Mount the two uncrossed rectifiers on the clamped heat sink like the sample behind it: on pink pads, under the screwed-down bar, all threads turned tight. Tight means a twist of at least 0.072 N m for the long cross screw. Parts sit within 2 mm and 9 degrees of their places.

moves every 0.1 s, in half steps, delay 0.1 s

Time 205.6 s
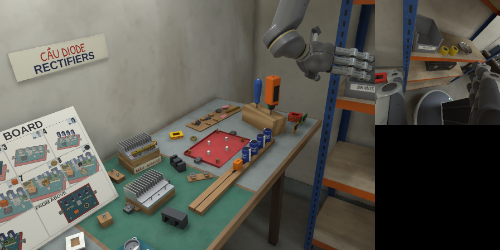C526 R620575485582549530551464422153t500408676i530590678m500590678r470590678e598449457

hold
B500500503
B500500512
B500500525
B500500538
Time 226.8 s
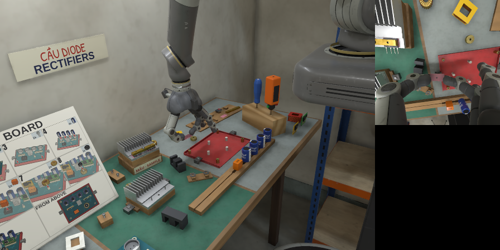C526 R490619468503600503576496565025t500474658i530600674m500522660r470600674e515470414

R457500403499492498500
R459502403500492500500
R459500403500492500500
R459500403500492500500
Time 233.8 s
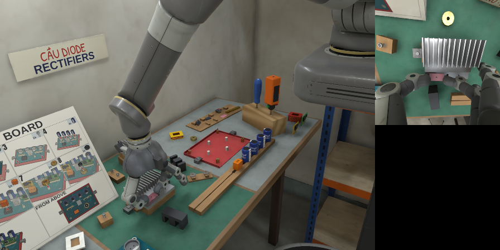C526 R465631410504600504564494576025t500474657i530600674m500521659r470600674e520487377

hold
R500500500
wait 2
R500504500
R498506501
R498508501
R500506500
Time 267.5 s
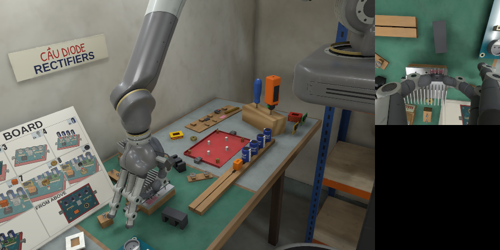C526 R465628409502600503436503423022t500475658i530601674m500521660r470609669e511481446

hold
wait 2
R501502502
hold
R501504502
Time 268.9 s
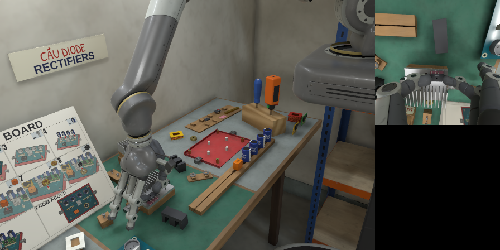C526 R465630409501600502436503423022t500475658i530601674m500521660r470609669e510483446

R502504499
R502500499
hold
R501498502
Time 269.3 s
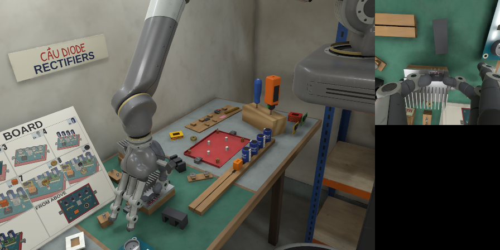C526 R465631409502600502436503423022t500475658i530601674m500521660r470609669e510483446

hold
R500500503
hold
R498500501
R497500500
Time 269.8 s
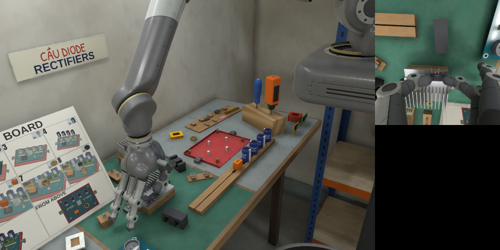C526 R465631409502600502436503423022t500476658i530601674m500521660r470609669e510483446

hold
R499500498
hold
R503498498
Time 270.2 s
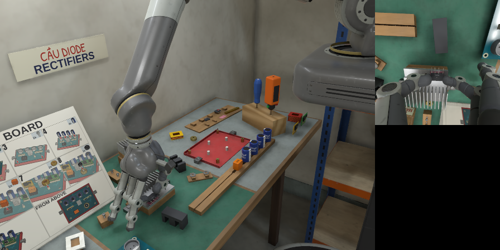C526 R465631409502600503436503423022t500475658i530601674m500521660r470609669e510483446

R504500499
hold
R501500502
R498500501
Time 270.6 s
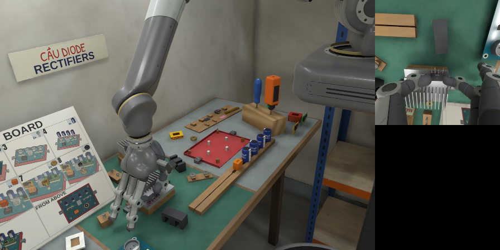C526 R465631409501600503436503423022t500475658i530601674m500521660r470609669e510483446

hold
R500500500
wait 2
R500502500
R500506500
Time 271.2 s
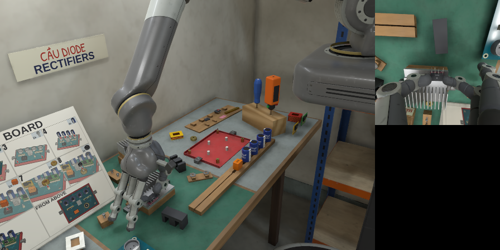C526 R465631409502600502436503423022t500475658i530601674m500521660r470609669e510483446

R501508502
R501506502
R500504500
hold
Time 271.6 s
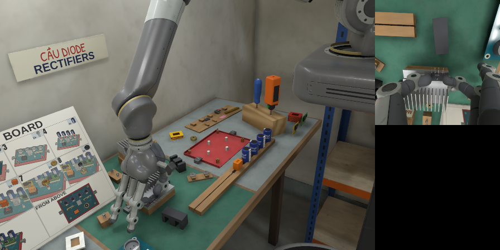C526 R465632409502600502436503423022t500475658i530601674m500521660r470609669e509484446

hold
Rm500497499r500501499
Rt500501500m500499500
Rt500499500m500501500r500501500
Rt500497500m500502500r500502499
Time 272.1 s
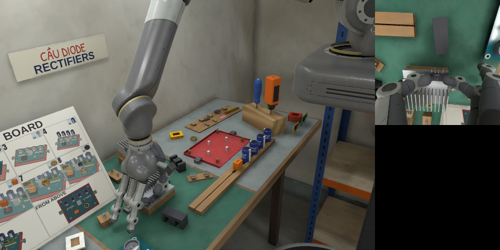C526 R465632409501600502436503423022t500475658i530601674m500521660r470608671e509484446

Rt500496500m500504500
Rt500496500m500504500
Rt500496500
Rt500496500
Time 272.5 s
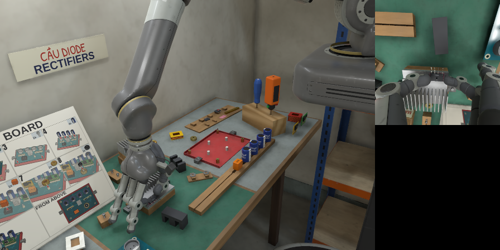C526 R465632409502600503436503423028t500473658i530601674m500524660r470609669e509484446

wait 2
Rt500497501
hold
Rt500497502
R501500502
R501498502t500497502
R501492502
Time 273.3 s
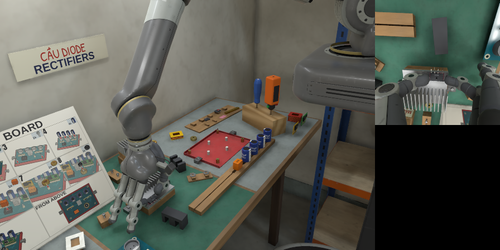C526 R465632409502600503436503423032t500470658i530601674m500525660r470609669e509484445

R501484502
R500474500t500501500i500508495m500501500r500505496
R501466504t500503499i500516490r500510493
R506456515i500516489r500510492
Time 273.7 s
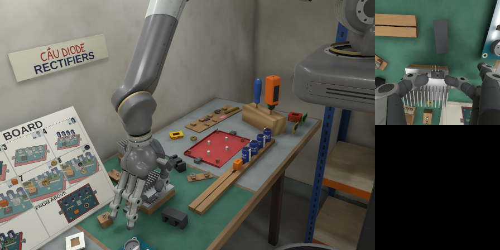C526 R465629409501600503436503423034t500468659i530602673m500525660r470610669e511481446

R515450531499502498500i500515489r500510492
R527462557499504498500i500510492r500507494
R536480580500504500500
R540494589500504500500i500503497
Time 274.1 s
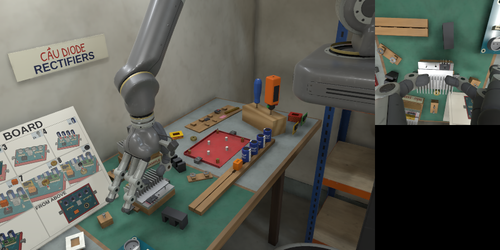C526 R468619417502600502435503424032t500471658i530621660m500526660r470622659e516473452

R543498593e535482559
R544500591500504500500r500501499
R544500591500504500500
R543500593500504500500
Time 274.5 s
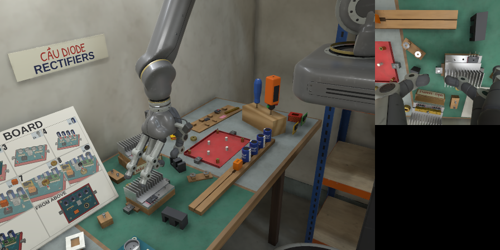C526 R478619437501600502433502426032t500471658i530624657m500526660r470624657e524467464

R543500593499504498500
R544500594499504498500
R544500594500504500500
R543500593500504500500
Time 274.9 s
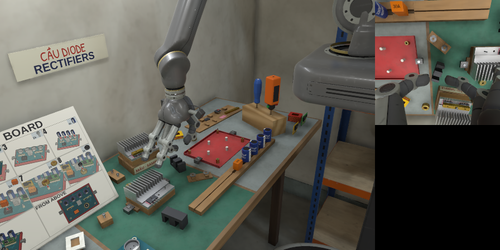C526 R487618457501600501431502428032t500471658i530624657m500526660r470625657e533464475

R543500593500504500500e550498552
R543500593500504500500e553500553
R544500591500504500500
R541500591500504500500
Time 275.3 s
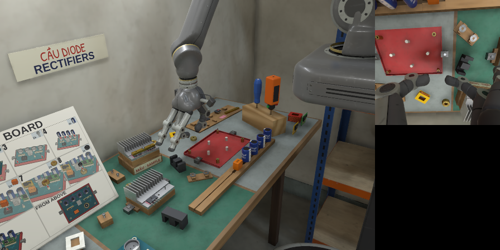C526 R497618478501600501429501430032t500471658i530624657m500526660r470625657e545464486

R541500591500504500500
R543500593500504500500
R544500594500504500500
R544500594501504502500
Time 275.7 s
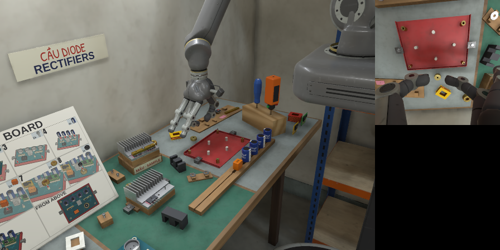C526 R505618496501600500427501431032t500471658i530624657m500526660r470625657e557465496

R543500593501504502500
R543500593500504500500e559518536
R544500591500504500500e560522535
R543500593500504500500
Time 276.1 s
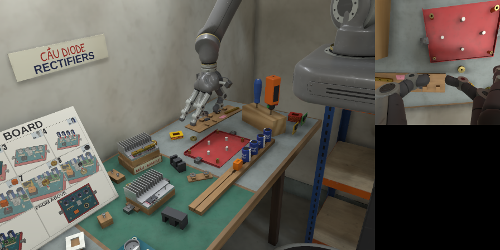C526 R516618519500600500425500434032t500471658i530624657m500526660r470625657e570468504

R541500591500504500500
R541500591500504500500
R540504585501504502500
R532518568501504502500
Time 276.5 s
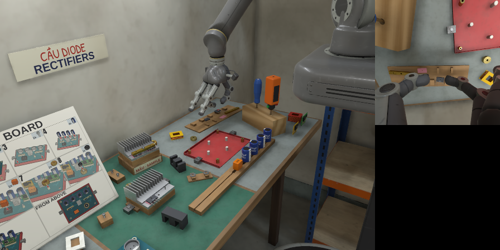C526 R525619539500600499423499436032t500471658i530624657m500526660r470625657e581473510

R520536545
R508544521
R502542506
R500530500
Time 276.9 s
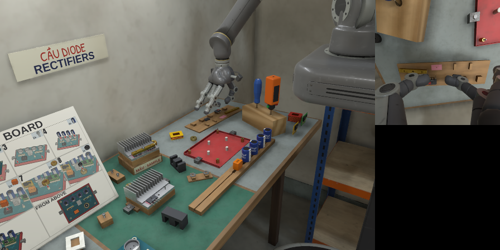C526 R530625550499600499422499437032t500471658i530624657m500526660r470625657e584481515

R500518500
R500508500
hold
hold
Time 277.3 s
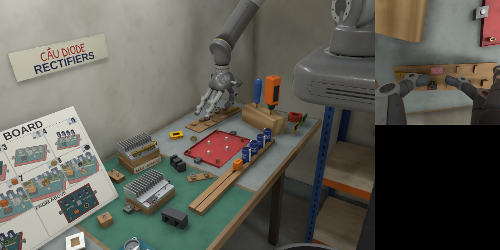C526 R530630550499600500422499437032t500471658i530624657m500526660r470625657e583484516

hold
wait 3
R500504500
R503510500
R503518500
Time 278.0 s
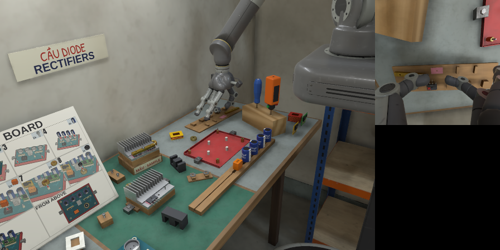C526 R530631550499600500422499437032t500471658i530624657m500526660r470625657e583484516

R502526499500498500500
R502528499
R502526499
R502520499
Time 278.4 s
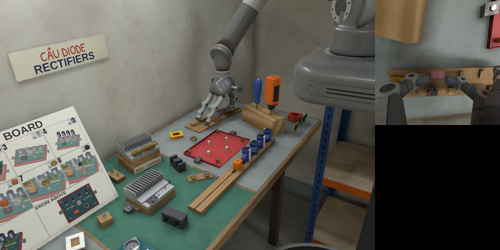C526 R531636551499600500423499437032t500471658i530624657m500526660r470625657e582488517

R499516498
R498510501
R500506500
hold
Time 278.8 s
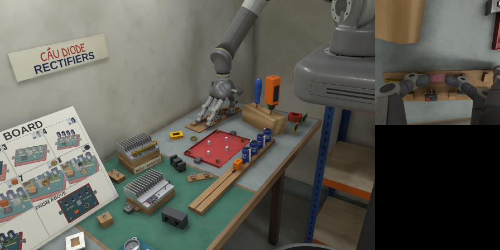C526 R531639550499600500423499437032t500471658i530624657m500526660r470625657e581491518

hold
Rt500505500m500495500
hold
Rm500495500
Rt500499500m500499500
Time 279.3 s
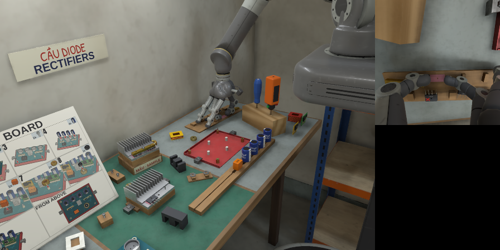C526 R531639550499600500423499437027t500474658i530624657m500523660r470625657e581491518

Rt500500499i500498502m500496498r500498502
Rt500501498i500494505m500495497r500493506
Rt500502499i500493506m500495498r500493506
Rt500503499i500492506r500492506
Ri500492506r500492506
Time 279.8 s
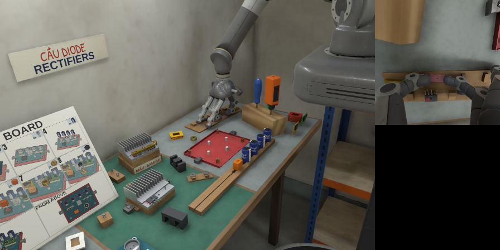C526 R531639550499600500423499437027t500473657i530620661m500523660r470620661e581491518

Ri500492506r500492506
Ri500492505m500495498r500492506
Ri500492505r500492506
Ri500492505r500492505
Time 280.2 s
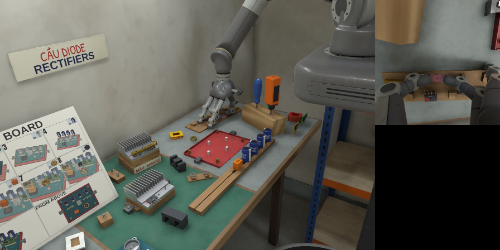C526 R531639550499600499423498436026t500473658i530612667m500523660r470616664e581491518

R501502502i500492505r500492505
R501498502
R501494502i500493504r500492505
R500490503r500492505
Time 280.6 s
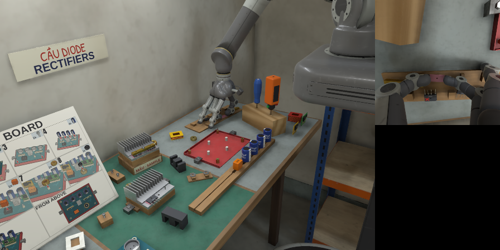C526 R531639550498600499423498436026t500473658i530605671m500523660r470613666e582491518

R500484503r500492505
R500476500r500492505
R500466500r500493504e511478495
R498454497
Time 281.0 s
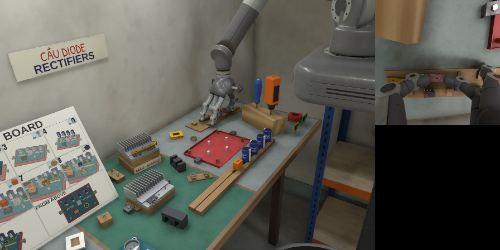C526 R531635550499600500423499437026t500473658i530601674m500523660r470605671e582488517

R498440494
R490438475
R476446446497498500500
R466464423497496500500
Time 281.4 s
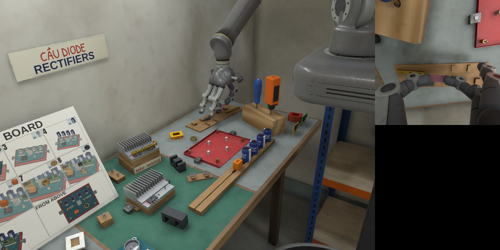C526 R530623548499600500423499437026t500473658i530600674m500523660r470600674e584478514

R462484414500496500500
R460498408500496500500
R460502408
R460500408497496500500
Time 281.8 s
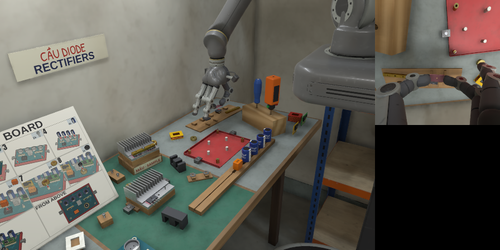C526 R522618529499600500425499434026t500473658i530600674m500523660r470600674e577470507

R459500406e459486478
R460500408498496501500
R460500408498496501500
R460500408498496501500
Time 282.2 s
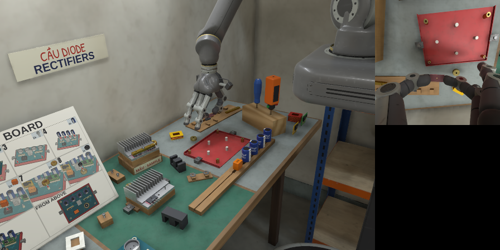C526 R513619509499600499426498432026t500473658i530600674m500523660r470600674e566466502

R459500409498496501500
R460500408498496501500
R460500408498496501500
R460500408498496501500
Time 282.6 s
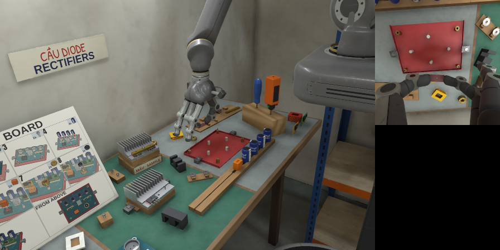C526 R504619489498600498428497430026t500473658i530600674m500523660r470600674e554463493

R460500408498496501500
R460500408498496501500e451500456
R460498408498496501500e454502457
R460498408498496501500e454504454
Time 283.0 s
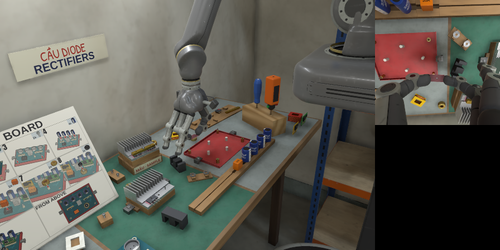C526 R495619468497600497430496428026t500473658i530600674m500523660r470600674e542463483

R461500409498496501500e455506451
R461500409498496501500e456508450
R460500408e459510451
R460500408498496501500e462512451
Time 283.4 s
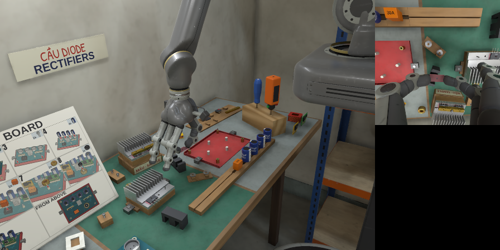C526 R487619450497600496432495427026t500473658i530600674m500523660r470600674e532463472

R461500409e463514453
R463502418500496503500e465516456
R468506429
R477516448498498501500
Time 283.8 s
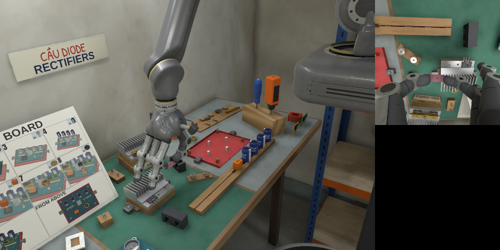C526 R477619428496600496434495425026t500473658i530600674m500523660r470600674e523466461

R488528469500498500500
R495532486
R496522495
R500512500
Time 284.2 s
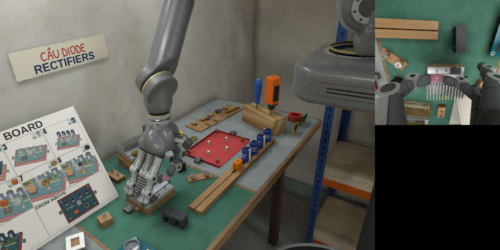C526 R474624420497600496435495424026t500473658i530600674m500523660r470600674e518472455

hold
hold
hold
hold
hold
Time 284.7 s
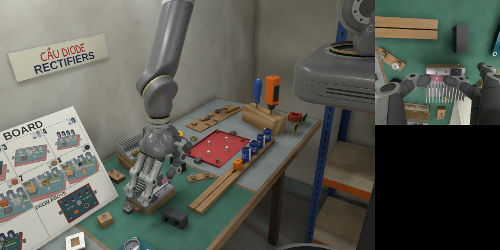C526 R474626420496600496435495424026t500473658i530600674m500523660r470600674e517473455

hold
R500504500500496500500
R501510502500494500500
R501514502500496500500
R500514500
R500512500
